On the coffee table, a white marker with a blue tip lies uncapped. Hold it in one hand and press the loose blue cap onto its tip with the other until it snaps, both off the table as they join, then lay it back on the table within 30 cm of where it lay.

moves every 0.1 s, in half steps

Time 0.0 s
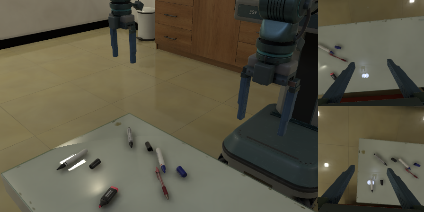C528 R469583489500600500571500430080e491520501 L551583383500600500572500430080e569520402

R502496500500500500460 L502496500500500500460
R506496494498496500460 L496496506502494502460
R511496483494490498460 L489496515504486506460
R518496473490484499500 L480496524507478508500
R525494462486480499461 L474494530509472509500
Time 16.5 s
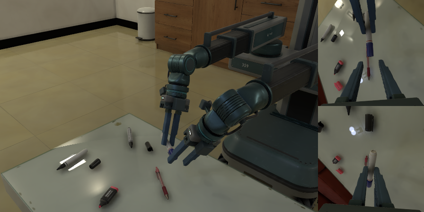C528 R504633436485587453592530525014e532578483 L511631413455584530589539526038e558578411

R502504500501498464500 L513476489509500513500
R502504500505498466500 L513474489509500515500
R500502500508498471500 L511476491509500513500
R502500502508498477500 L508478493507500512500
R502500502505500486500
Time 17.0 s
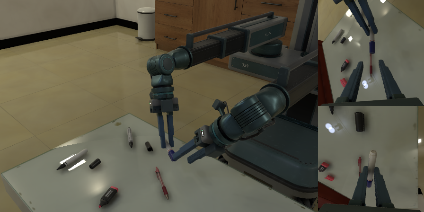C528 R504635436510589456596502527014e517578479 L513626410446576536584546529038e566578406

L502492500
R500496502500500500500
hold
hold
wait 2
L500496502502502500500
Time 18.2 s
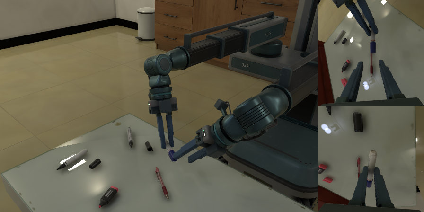C528 R505635436512590457596500527014e516578479 L514626410445575537583547529038e566578405

R502514500e500518498 L500514502e500518500
R502532500e500534498 L500530502e500534500
R500544500e500544498 L500544502e498544500
R500546500e500546498 L502546500e500546500
R500540502e500544500 L502538500e502544498
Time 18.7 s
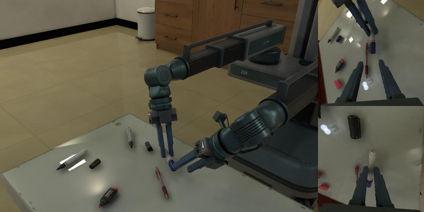C528 R505645436512590457596500527014e516587478 L514636410445575537584547529038e566587405

R502524502e500528500 L502522500e502528498
hold
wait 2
R500496500 L500496500
hold
R500498500502500500500
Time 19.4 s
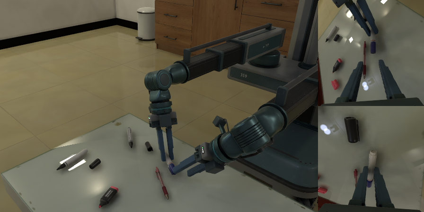C528 R505647436512590457596500527014e516590479 L514638410445575537583547529038e566590405

R500502500504500502500
R500504500506500504500
R500504502508500503500
R500504502506500502520
R502500500
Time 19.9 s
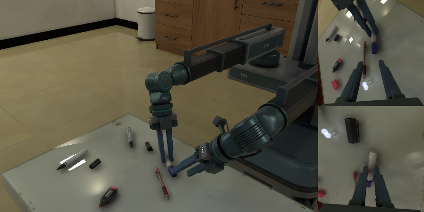C528 R504648436510592462596500527014e517590476 L514638410445575537583547529038e566590405

hold
R500498500500500500500
hold
hold
hold
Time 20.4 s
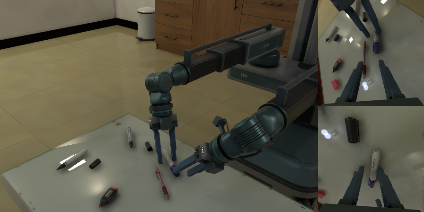C528 R504649436510592463596500527034e517590475 L514638410445575537583547529038e566590405

hold
hold
hold
hold
hold
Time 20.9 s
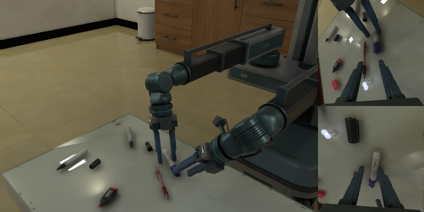C528 R504649436510592463596500527034e517590475 L514638410445575537583547529038e566590405

hold
R502492500 L500490502
R502478500e500482500 L500478502e500482500
R502460500e500466500 L500460502e500466500
R500446502e498456504 L502444500e504456498
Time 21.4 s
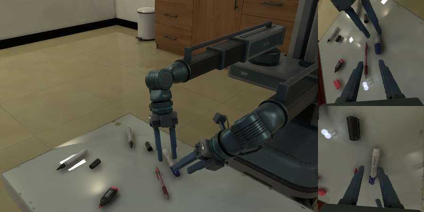C528 R505645436510592462596500527034e517587475 L514634410445575537583547529038e566587405

R500438502e496452506 L502436500e506452496
R500438502e496454506 L502438500e506454496
R500440500e498454502 L500440502e502454498
R502446500e500454496 L500448502e498454500
R502460500e501460492 L500462500e494460502
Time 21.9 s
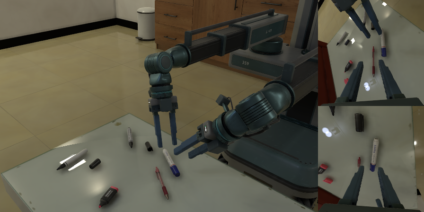C528 R504632436511592461596500527034e516574476 L514621410444574537583547530038e567574405

hold
hold
hold
hold
hold
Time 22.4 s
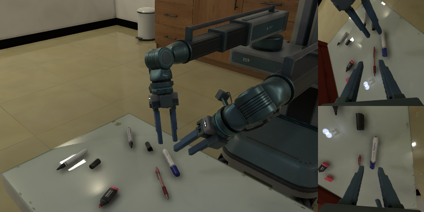C528 R505630436510592463596500527034e517572476 L514619410445575537583547529038e566572405

hold
hold
hold
hold
hold
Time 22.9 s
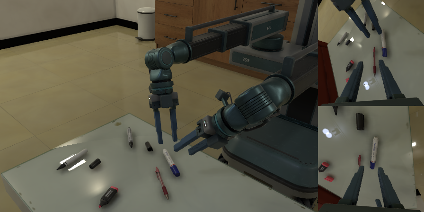C528 R505630436510592463596500527034e517572476 L514619410445575537583547529038e566572405

done
